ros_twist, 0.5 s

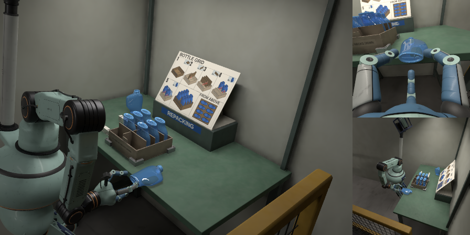R 164 -326 25, 100 6 -2, 4 -80 -60, 61, tips 0 -39 147, 33 19 147, -33 19 147. Base. Camera -447 -1148 805, 64 64 -43, 74 -67 10

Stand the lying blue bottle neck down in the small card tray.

twist: {linear: {x: 0.061, y: 0.004, z: -0.007}, angular: {x: 0.02, y: 0.00, z: 0.00}}
gripper: {position: 0.050}
thumb: {thumb_x: 0.000, thumb_y: 0.010, thumb_z: 0.000}
index: {index_x: -0.010, index_y: -0.004, index_z: 0.000}
middle: {middle_x: 0.008, middle_y: -0.006, middle_z: 0.000}
cmd_vel: {linear: {x: 0.000, y: 0.000}, angular: {z: 0.000}}
